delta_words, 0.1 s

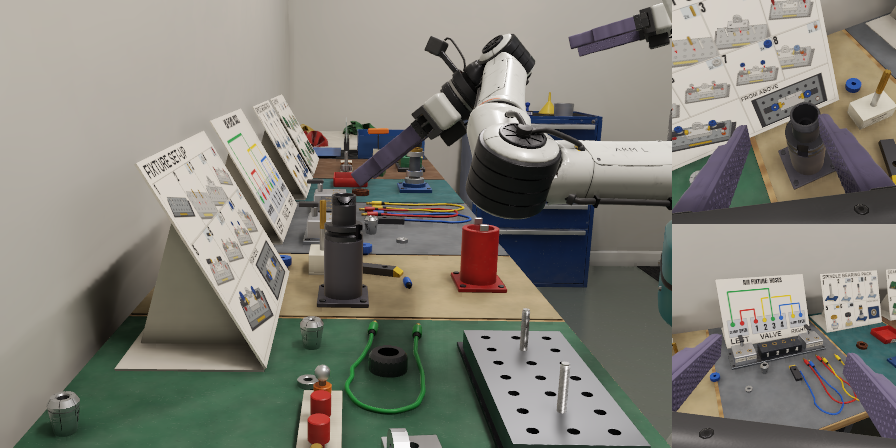R 493 -43 1443, -87 29 39, 43 8 90, 128. L 52 160 1062, -73 64 23, 30 0 95, 72. Base. Camera 380, 0 22 97, 100 -1 0

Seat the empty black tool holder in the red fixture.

R left 1 near 1 tipaway 0 L near 1 tipaway 0 B500500479
